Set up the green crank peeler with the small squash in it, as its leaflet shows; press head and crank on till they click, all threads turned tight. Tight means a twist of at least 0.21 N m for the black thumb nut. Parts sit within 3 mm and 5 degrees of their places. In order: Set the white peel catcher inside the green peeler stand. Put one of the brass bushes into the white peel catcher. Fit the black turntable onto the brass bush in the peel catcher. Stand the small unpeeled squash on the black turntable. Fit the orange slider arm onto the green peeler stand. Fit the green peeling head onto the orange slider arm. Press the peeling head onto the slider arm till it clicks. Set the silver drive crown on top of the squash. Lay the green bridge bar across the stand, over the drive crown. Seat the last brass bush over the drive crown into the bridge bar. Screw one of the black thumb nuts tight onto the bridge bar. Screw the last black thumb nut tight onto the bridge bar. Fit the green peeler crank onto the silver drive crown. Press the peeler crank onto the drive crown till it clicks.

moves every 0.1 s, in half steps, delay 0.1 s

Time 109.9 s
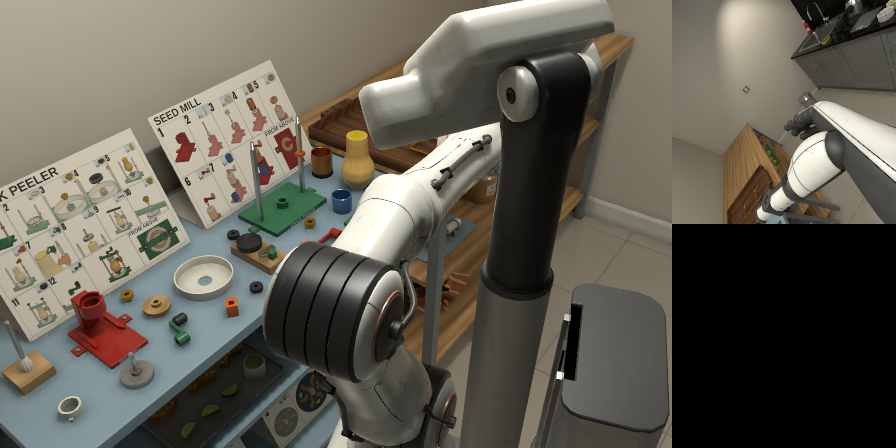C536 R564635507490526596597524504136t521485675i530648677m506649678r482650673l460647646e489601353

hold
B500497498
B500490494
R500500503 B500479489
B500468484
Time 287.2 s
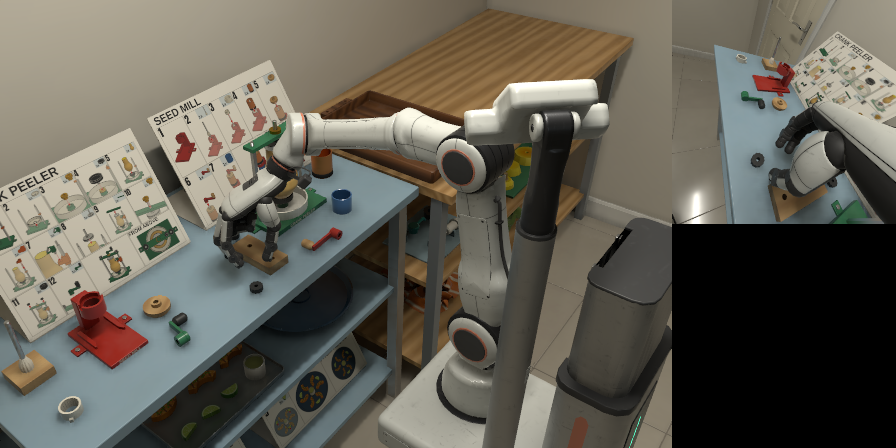C536 R444731533502599486401499485039t521536677i534597678m509597677r486557594l470556585e548643484

hold
hold
hold
R503508490
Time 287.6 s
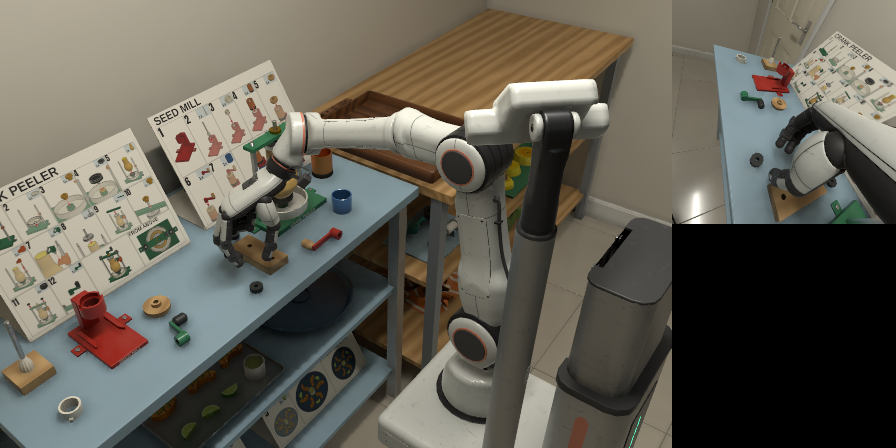C536 R443731534502599486401499485039t522536677i534597678m509597677r486557594l470556585e548643484

R506516479
R507526470502500501500
R508534463
R507536470
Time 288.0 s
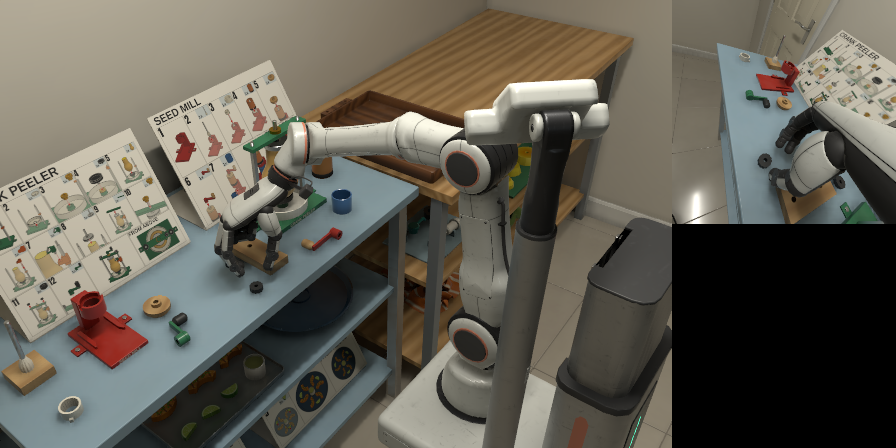C536 R444736529501599487401499485039t522536677i534597678m509597677r486557594l470556585e549643483

R506532482t500505499i500498500m500498500
R503526490t500507499i500496500m500496500
R502522494i500496500
Ri500495500m500496500
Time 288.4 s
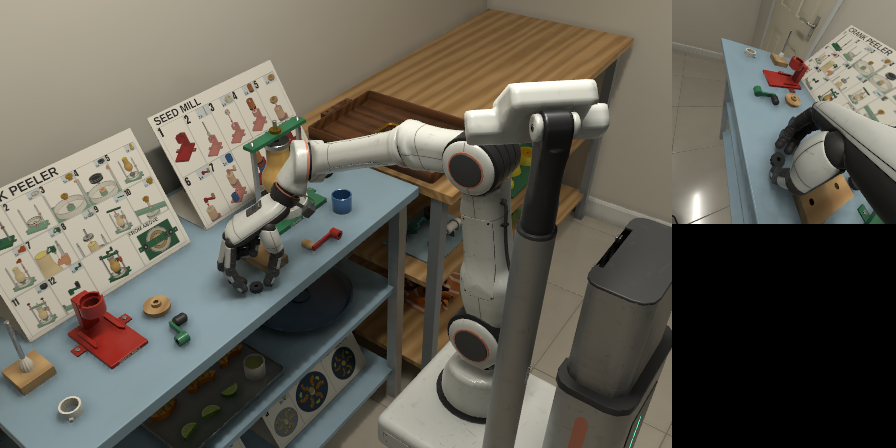C536 R445743525501599487401499485032t522541676i534594678m509594677r486557594l470556585e550643481

R503502500t500502500i500495500m500496500
Rt500502500i500495500
Ri500495500m500496500
Rt500503500i500495500m500496500
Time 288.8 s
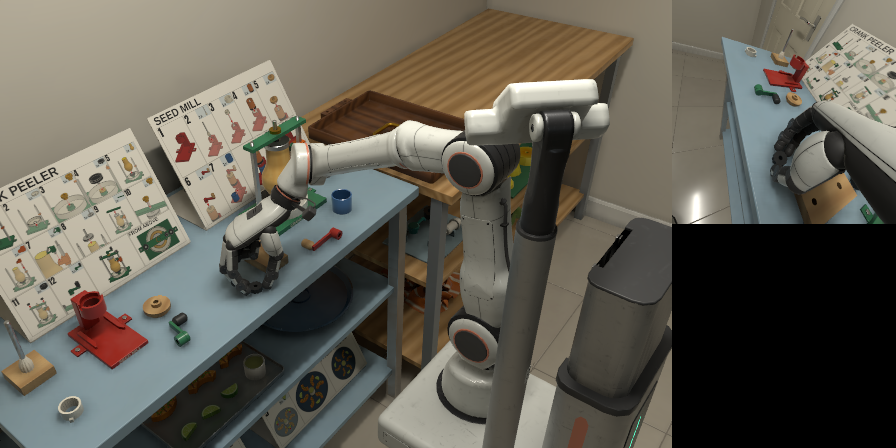C536 R445744525501599487401499485024t522544676i534588678m509590677r486557594l470556585e550643482

Rt500498501i499500500
Rt499500500i500499500m500501501
Rt500506498i499497499m500499499r500500498l501500499
Rt501513496i499493498m500497498r500500496l501500496
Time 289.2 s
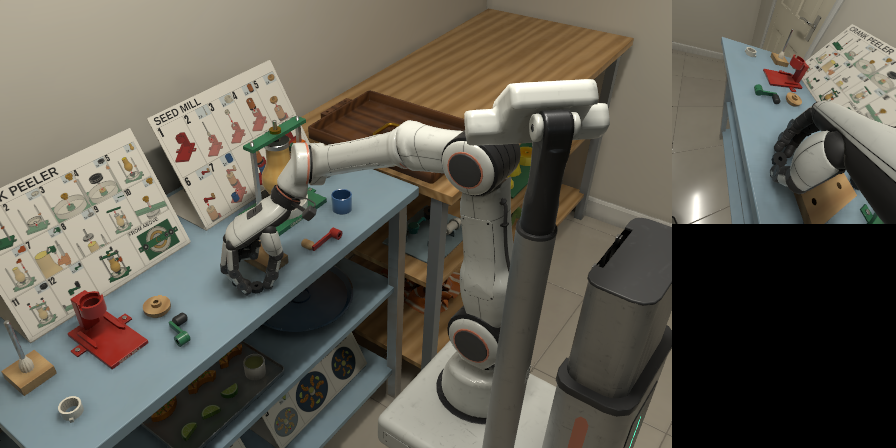C536 R445744525501599487401499485023t521543677i534586678m509588677r486557594l470556584e550643482

Rt502515496i499493498m500495498r500500496
Rr500500496l501501496
Ri499492498r500500496l501501496
Rm499494498r500500496
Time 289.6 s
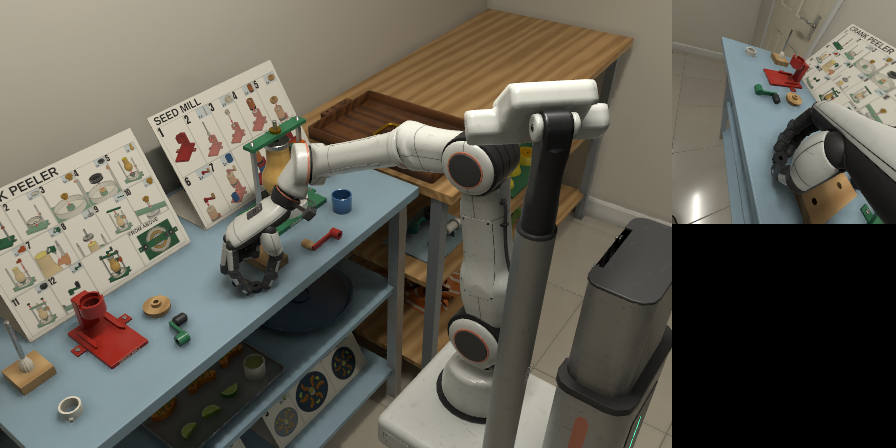C536 R445744525501599487401499485020t521545676i534586678m509588677r486557589l470556580e550643482

Rr500501496l500501497
Rr500501496l500501497
hold
Rr500501496l500501497
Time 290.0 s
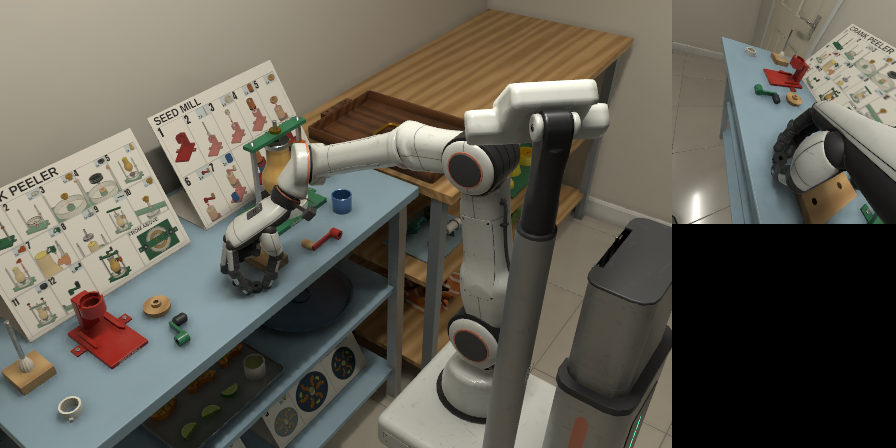C536 R445744525501599487401499485020t521545676i534585678m508587677r486558583l470558575e550643482

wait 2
Rr499502498l500501499
hold
R503500500
hold
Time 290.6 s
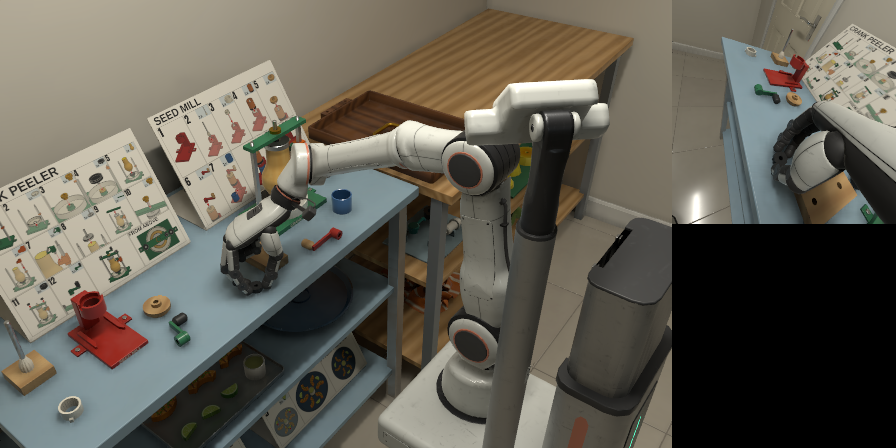C536 R445744525501599487401499485020t521545676i534585678m508587677r486560580l469560573e549643482

hold
R503488500
R503474502
R508460516500504500500
R514452531500510500500
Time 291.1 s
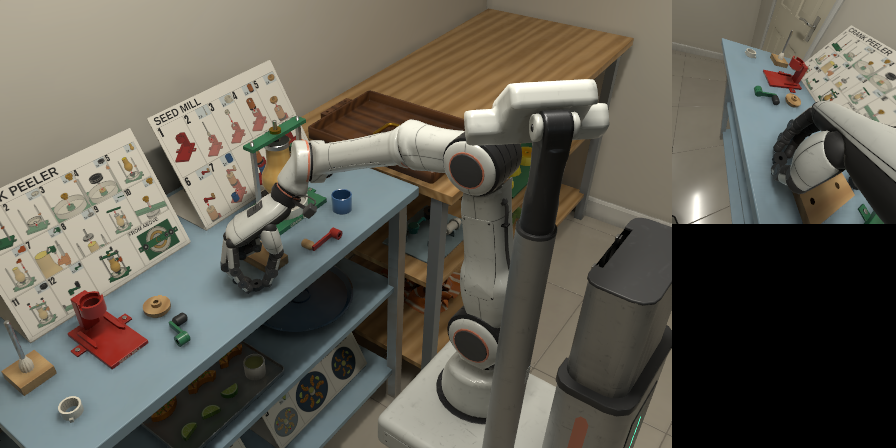C536 R446740525501599487401499485020t521545676i534585678m508587677r486560580l469560573e551643480

R524444551500516500500
R533438570500520500500
R537434578500522500500
R537434581501524498500
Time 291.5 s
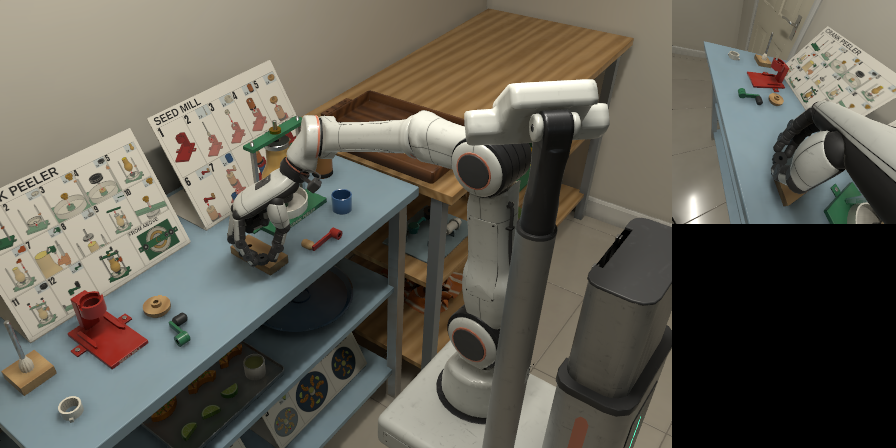C536 R450730536499599487400499496020t521545676i534585678m508587677r486560580l469560573e554642479

R537434581501524498500
R535436579501524498500
R537434581501524498500
R537434581501524498500
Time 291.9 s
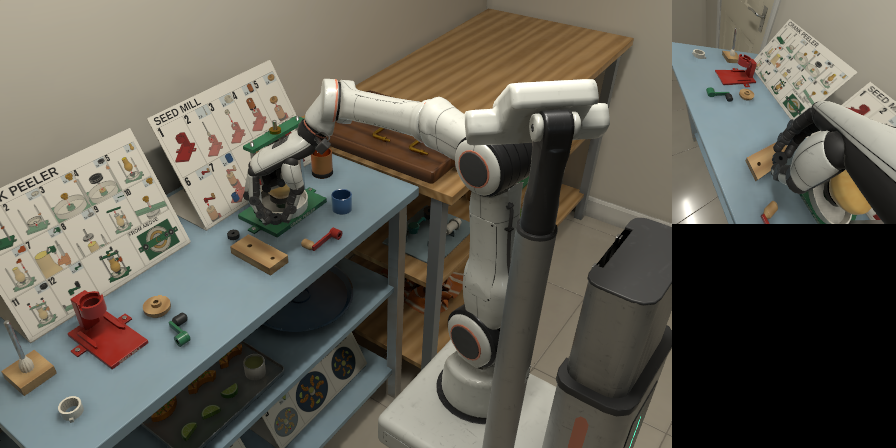C536 R457715553497599487401499515020t521545676i534585678m508587677r486560580l469560573e555642480

R537434581501526498500i498492497m500496499r500501499
R537436581501526498500
R535436579501524498500
R531436581501524498500
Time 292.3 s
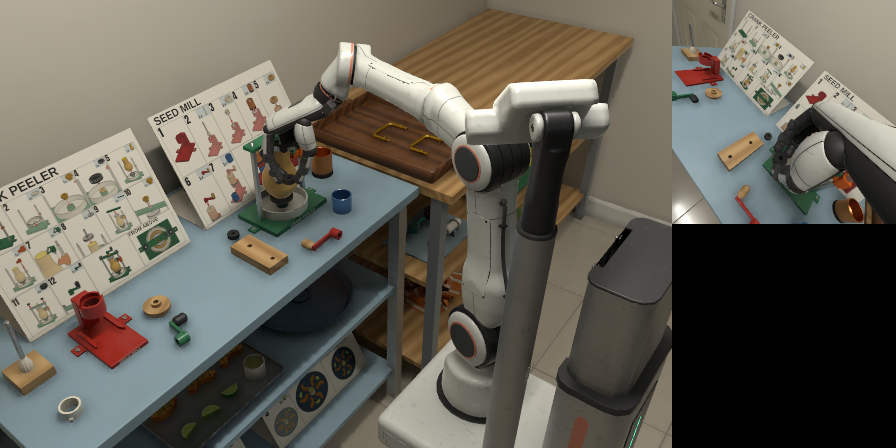C536 R466699573494599488407499535020t521545676i534585678m508587677r486561579l469560573e553643485

R527438583501524498500
R521442588503526500500
R511448591503526500500
R500454590500526500500
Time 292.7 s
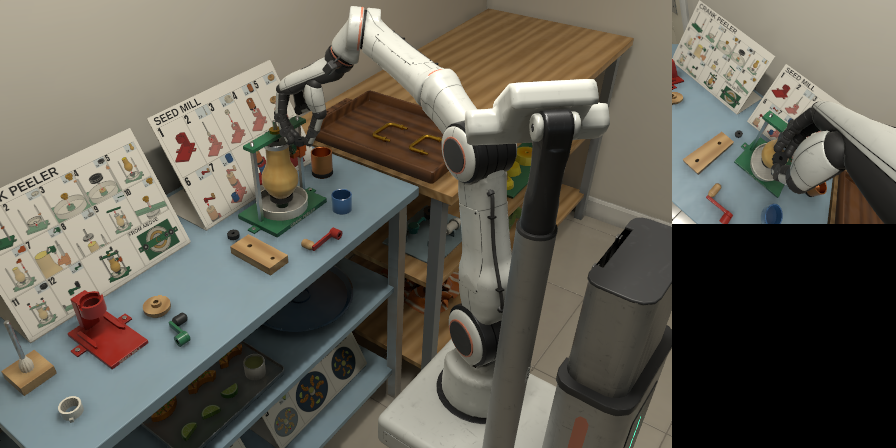C536 R471687590493599489414499551020t521545676i534585678m508587677r486561579l469560573e550645493

R491462588500524500500
R486472582503522500500
R487492563503518500500
R490510543503512500500
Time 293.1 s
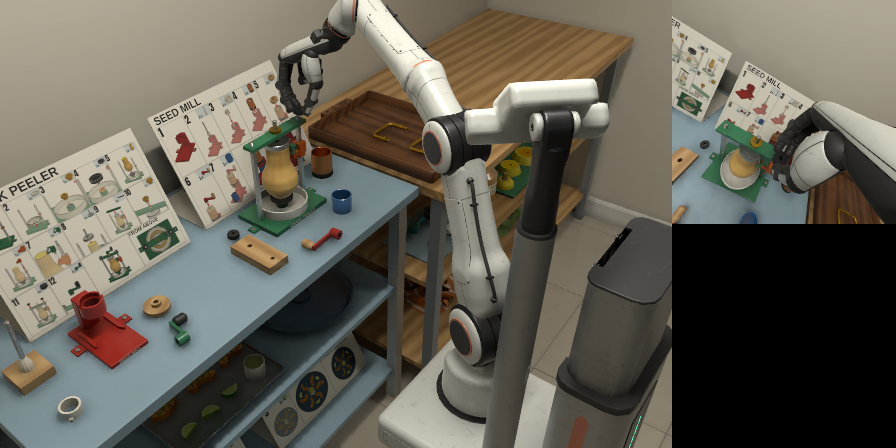C536 R470679609491599490425500566020t521545676i534585678m508587677r486561579l469560573e544651509

R494522521503506500500
R496524505
R498514499
R501504498502500501500
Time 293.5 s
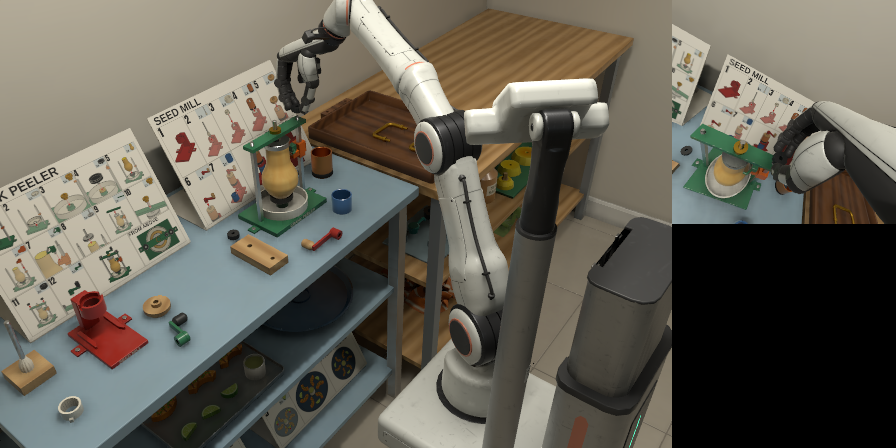C536 R469683616491599491429500570020t521545676i534585678m508587677r486561579l469560573e542653513

hold
hold
R500498497
hold
hold
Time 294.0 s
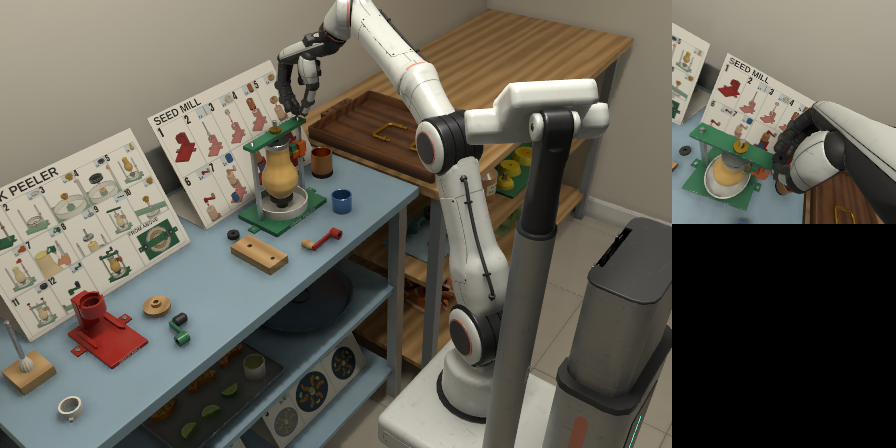C536 R469684616491599491429499570020t521545676i534585678m508587677r486561579l469560573e542653512

R499496494
hold
hold
hold
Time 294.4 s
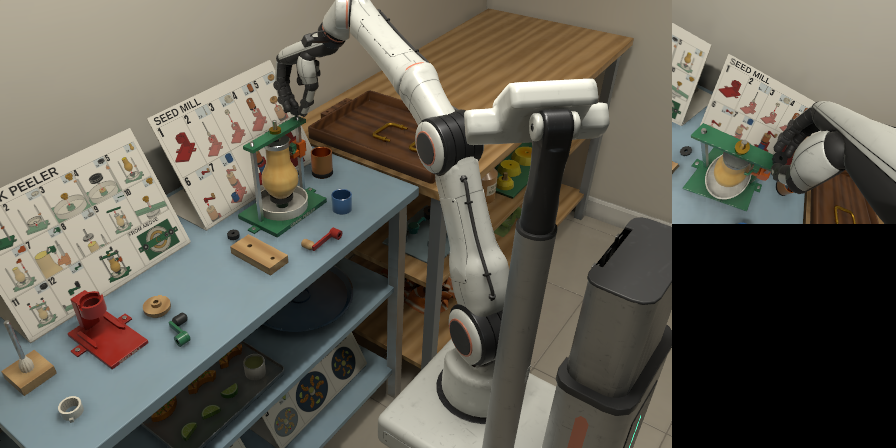C536 R468684615491599492429499570020t521545676i534585678m508587677r486561579l469560573e542653512

R503504500
R503510500
R502512497
R502510497
R501506498
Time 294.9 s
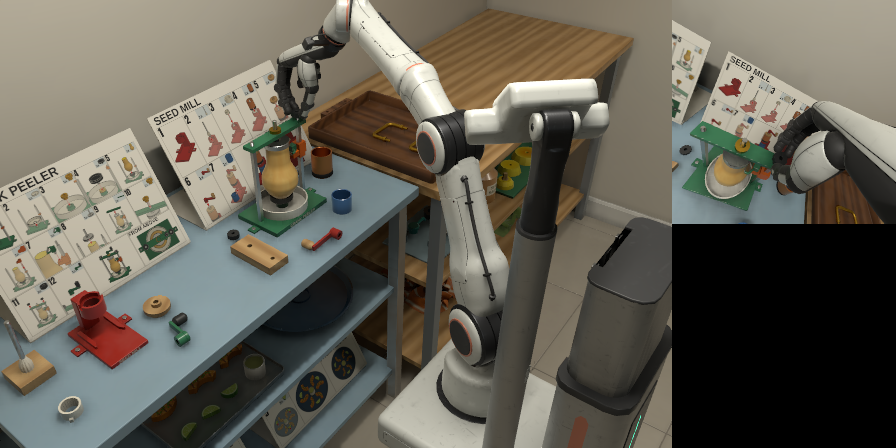C536 R468686615491599491429499570020t521545676i534585678m508587677r486561579l469560573e543652511

hold
hold
R501500498500510500500
R501500498500520500500
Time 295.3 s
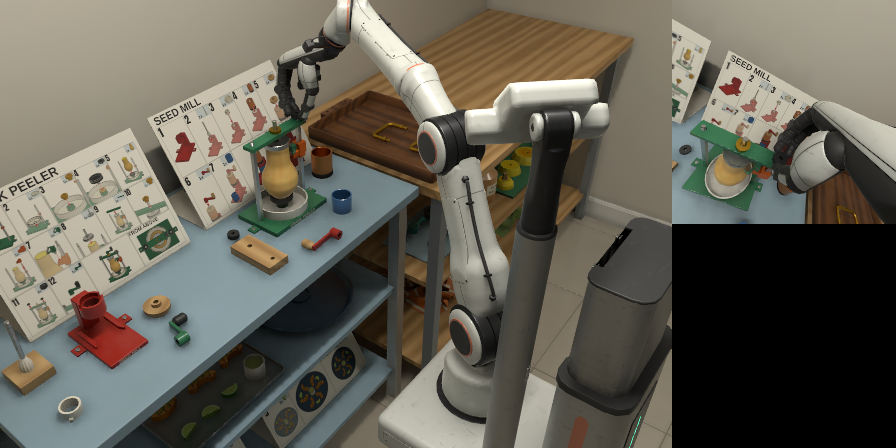C536 R468686615490599492429499571020t521545676i534585678m508586677r486561579l469560573e543652511

R501500498500530500500
R501500498500538500500
R501500498501542498500
R501500498501542498500
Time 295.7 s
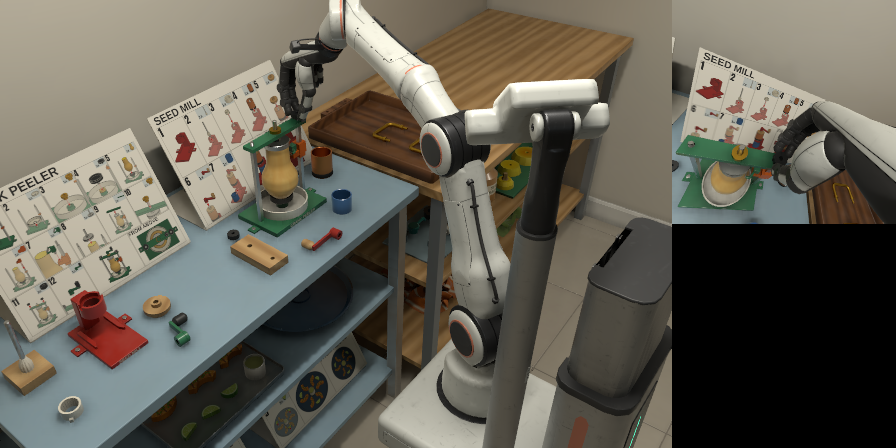C536 R468686615488599494449499586020t521545676i534585678m508586677r486561579l469560573e543649505

R501500498501534498500
R501500498501524498500t504513497
R501500498500512500500
R503500500500504500500
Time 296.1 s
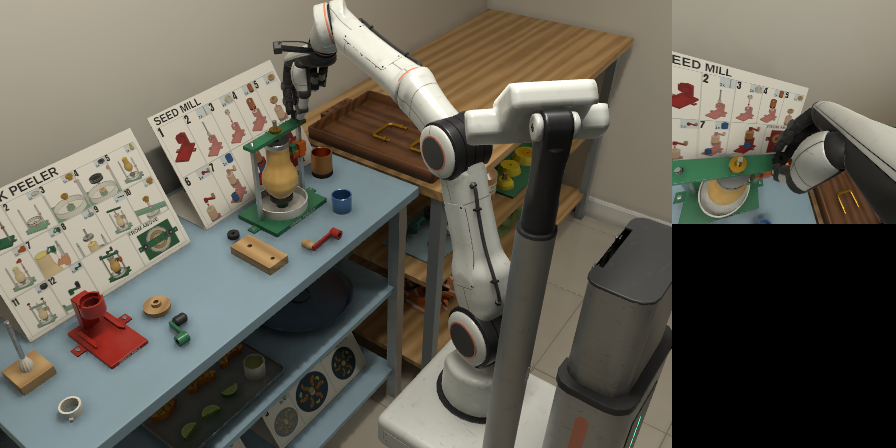C536 R468686615487599497470499595020t521545676i534585678m508586677r486561579l469560573e543648501

hold
hold
R502500501t502510497i499494498m501497499
R500502503t501503499i499498499m500499499
R500502507t500499500i500501500m500501500
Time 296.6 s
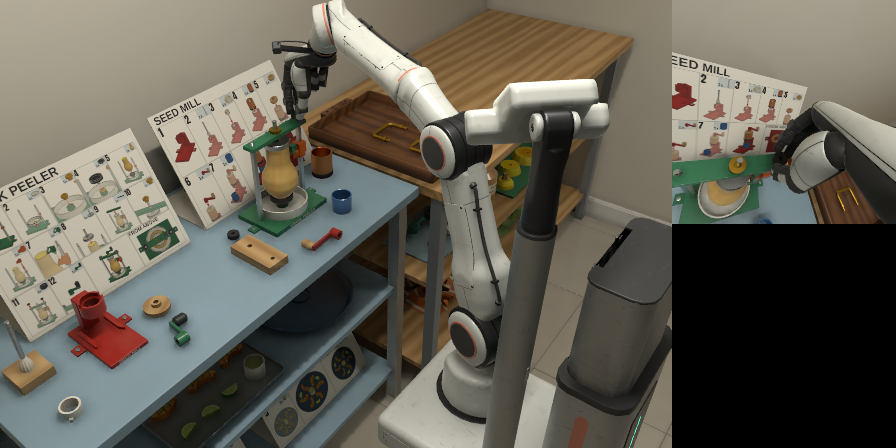C536 R468686615487599497470499595020t522544676i534585678m508586677r486561579l469560573e543648501

R498502509i500502500m499502500
R494502508t501500500i500503501m500503501
R488502509t500501499i500503500m500503500
R479500512t500499499i500508500m500506500r500499502l500499502
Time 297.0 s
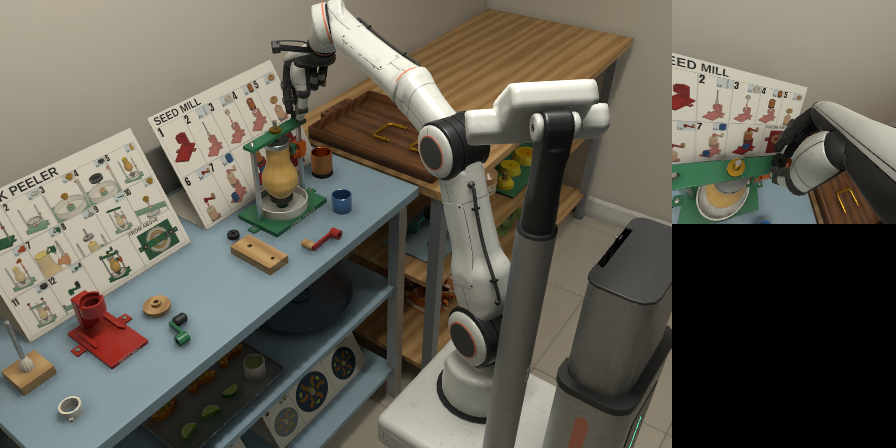C536 R467687617488599497470499595029t521537677i534587678m508588677r486561579l469560573e542649503

R474500515t501501499m500506500r500496504l500500504
R475502524r500498509l500498505
R486500529t502508499m501502501r500499506l501497508
R502500534t499510499r500500504
